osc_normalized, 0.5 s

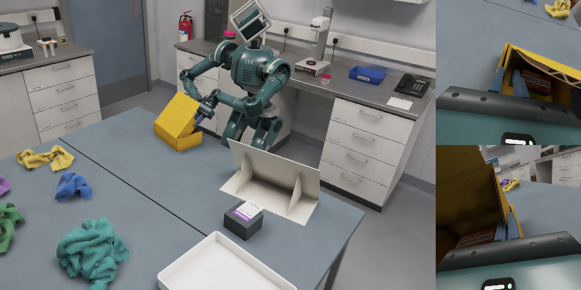R 505 -172 101, 99 -8 -9, -8 -99 -7, 2. L 485 39 129, 79 2 -61, 8 -99 7, 21. Base. Camera 1474 1386 1028, -56 -64 -53, -77 64 4

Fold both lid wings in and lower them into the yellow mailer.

[0.000, 0.000, 0.000, 0.000, 0.000, 0.000, 0.94, -0.192, 0.048, 0.277, 0.157, 0.093, -0.308, -0.09, 0.000, 0.000, 0.000]
